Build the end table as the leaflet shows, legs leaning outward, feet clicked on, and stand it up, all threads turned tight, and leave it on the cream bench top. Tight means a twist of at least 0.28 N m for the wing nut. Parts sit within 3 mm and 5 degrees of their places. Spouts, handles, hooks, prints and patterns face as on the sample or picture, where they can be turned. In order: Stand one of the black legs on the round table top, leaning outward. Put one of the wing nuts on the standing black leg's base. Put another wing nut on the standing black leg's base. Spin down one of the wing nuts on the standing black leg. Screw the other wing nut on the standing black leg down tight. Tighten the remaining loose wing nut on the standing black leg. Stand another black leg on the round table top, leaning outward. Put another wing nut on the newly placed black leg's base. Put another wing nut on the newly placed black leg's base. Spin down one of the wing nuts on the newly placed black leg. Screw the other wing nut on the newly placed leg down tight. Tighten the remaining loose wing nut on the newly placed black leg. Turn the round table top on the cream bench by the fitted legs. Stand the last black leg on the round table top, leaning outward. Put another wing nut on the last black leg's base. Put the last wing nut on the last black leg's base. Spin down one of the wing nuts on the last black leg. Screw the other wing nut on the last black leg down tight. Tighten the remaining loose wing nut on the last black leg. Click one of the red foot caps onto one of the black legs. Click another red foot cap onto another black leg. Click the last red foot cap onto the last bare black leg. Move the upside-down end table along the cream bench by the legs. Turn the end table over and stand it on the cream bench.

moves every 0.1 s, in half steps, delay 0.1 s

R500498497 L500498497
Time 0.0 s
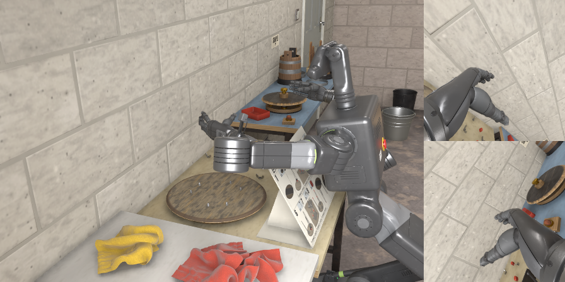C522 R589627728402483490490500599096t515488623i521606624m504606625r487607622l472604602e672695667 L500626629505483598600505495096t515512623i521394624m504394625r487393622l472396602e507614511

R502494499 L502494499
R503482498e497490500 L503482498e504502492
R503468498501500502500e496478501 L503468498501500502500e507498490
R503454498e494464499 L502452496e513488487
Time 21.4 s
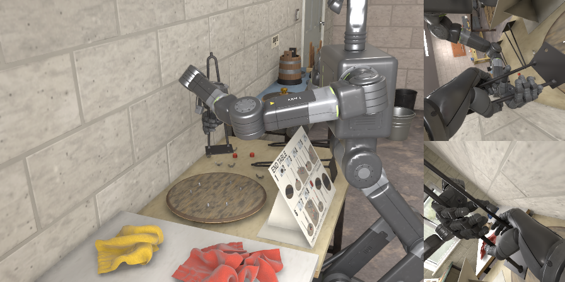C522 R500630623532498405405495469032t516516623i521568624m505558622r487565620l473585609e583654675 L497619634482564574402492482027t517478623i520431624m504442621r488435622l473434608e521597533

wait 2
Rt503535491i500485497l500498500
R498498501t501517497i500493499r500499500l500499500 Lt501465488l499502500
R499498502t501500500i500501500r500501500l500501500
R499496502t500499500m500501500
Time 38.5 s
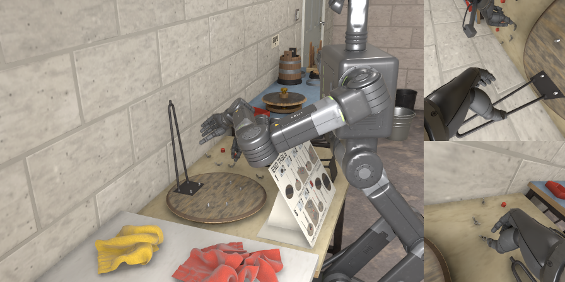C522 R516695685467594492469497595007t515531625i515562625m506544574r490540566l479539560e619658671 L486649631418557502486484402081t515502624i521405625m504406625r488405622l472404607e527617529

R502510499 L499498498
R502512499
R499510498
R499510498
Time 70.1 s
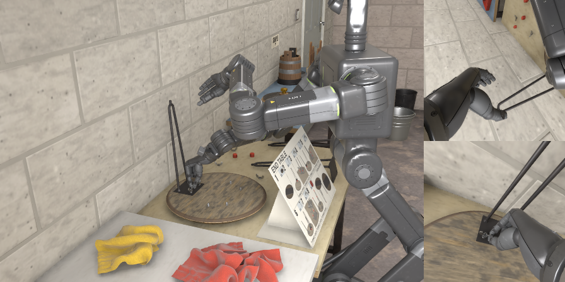C522 R472692620485598486420496559000t516539624i517553626m507543568r490541560l479540555e561648663 L486612630418557502486484402081t515502624i521405625m504406625r488405622l472404607e520596531

hold
hold
Rt500503499i500496498
Rt500501500i500499500
Rt500499500i500501500
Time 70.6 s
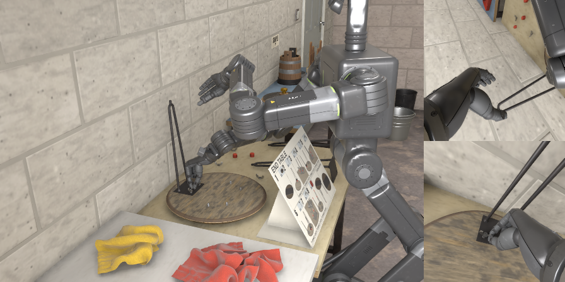C522 R472693620485598486420496559000t516538624i516553626m507543568r490541560l479540555e561648663 L486612630418557502486484402081t515502624i521405625m504406625r488405622l472404607e520596531

Rt500499500i500501500
Rt500498500i500502500
Rt500498500i500504500
Rt500494500i499510500m500500501r500500501l500500501
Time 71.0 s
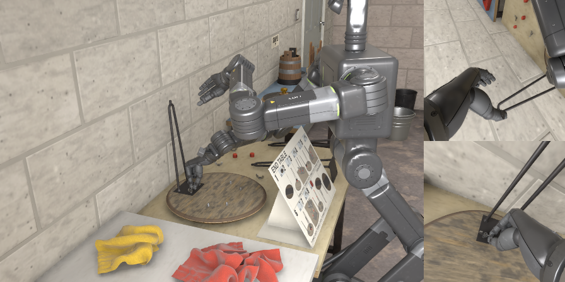C522 R472693620485598486420496559000t515536624i517553626m507543568r490541560l479540555e561648663 L486612630418557502486484402081t515502624i521405625m504406625r488405622l472404607e520596531

Rt500493500i498517500m500500503r500500502l500500502
Rt500496500i499510498m500500504r500499503
Rt500499500i499503499m500499503r500499503l500500502
Rt500501500i500498500m499500502r500499503l500500502
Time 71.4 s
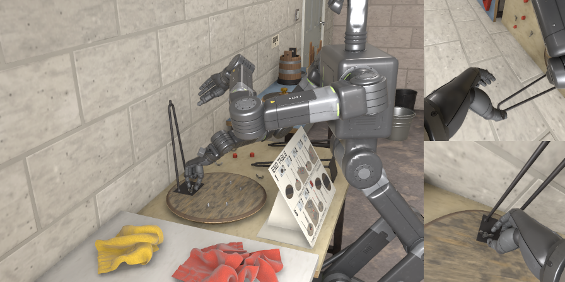C522 R473693620485598486420496559009t515530624i515565625m507543572r490540564l478540557e561648663 L486612630418557502486484402081t515502624i521405625m504406625r488405622l472404607e520596531

Ri500498500m499500502r500500502
R501496498
R501486498r500500501l501499501
R502472499
R500456500
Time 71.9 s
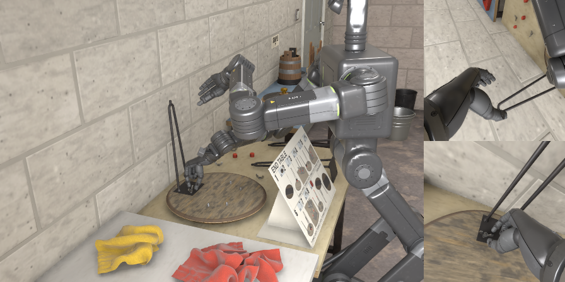C522 R473692620485598486420496559007t515531624i516563625m506543574r490540566l479539559e561648663 L486612630418557502486484402081t515502624i521405625m504406625r488405622l472404607e520596531

R501448502
R502460499
hold
hold
